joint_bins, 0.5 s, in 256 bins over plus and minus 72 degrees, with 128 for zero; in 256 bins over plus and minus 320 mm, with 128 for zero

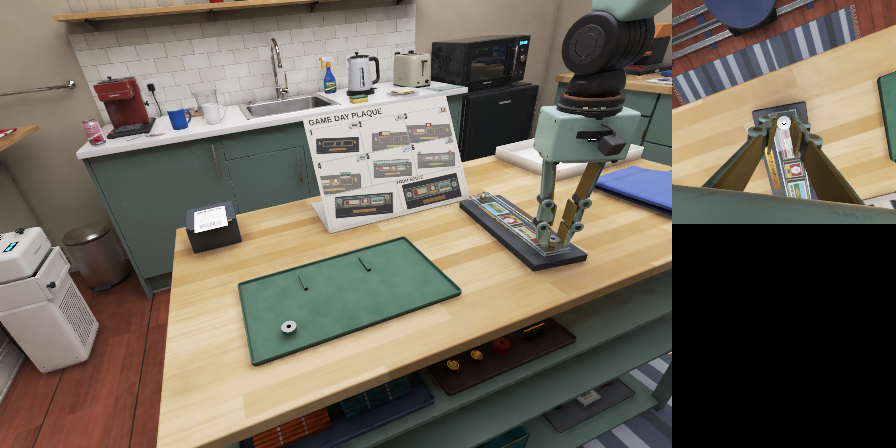R joints -3 46 112 0 21 -149, 743 35 69, 0 0 -100, 46 89 0, 25. Torso joints 225. Camera 331 615 464, 83 -26 -50, -34 -94 -9

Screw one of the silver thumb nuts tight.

128 128 128 128 128 207 22 128
